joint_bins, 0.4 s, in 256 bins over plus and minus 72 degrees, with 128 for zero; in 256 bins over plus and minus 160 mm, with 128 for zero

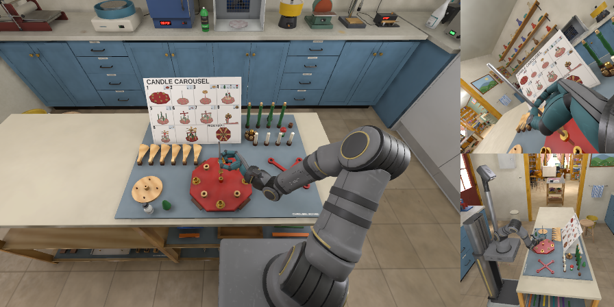R joints 36 47 36 135 119 66 -99, 424 203 171, 1 100 0, 100 -1 0, 0, tips 15 30 91, 16 44 92, 6 37 54. Torso joints 575. Base. Head 0 52. Camera 15 159 721, 62 0 -78, 0 -100 0

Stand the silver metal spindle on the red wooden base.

128 128 128 128 128 128 128 0 128 128 128 128 128 128 128 128 128 128 128 128 128 128 128
